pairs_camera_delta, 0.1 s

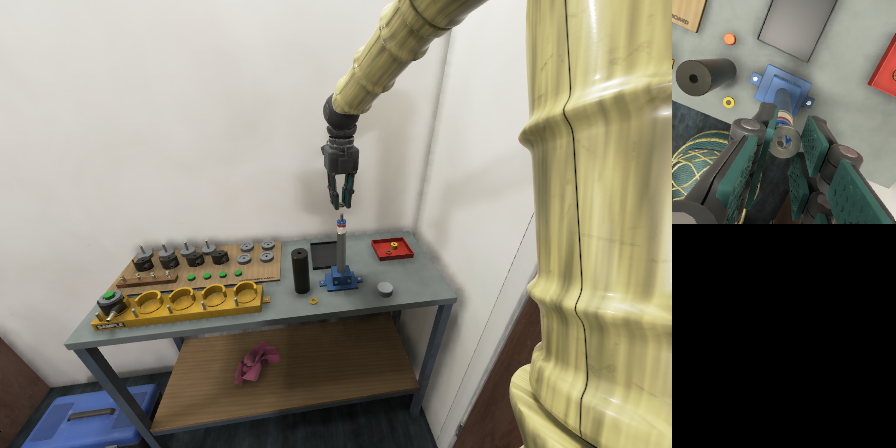R 13 -68 748, 0 86 51, 96 -14 24, 21. Head -25 31. Camera 618, 0 -86 -51

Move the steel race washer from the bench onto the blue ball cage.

position x=+3 y=+16 z=-2 rotation rx=+0.1 ry=+0.0 rz=+0.0 grip=-8
